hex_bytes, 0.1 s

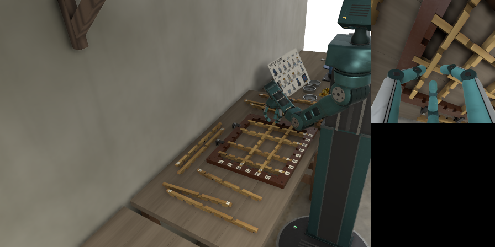R 408 995 1567, -5 100 -3, -58 -5 -81, 35, tips 0 -26 152, 22 13 152, -22 13 152. Base. Camera 1072, -6 52 85, 99 12 0

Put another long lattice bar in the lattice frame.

7FC801803800800800C308008008008008008008008008007B98007FF
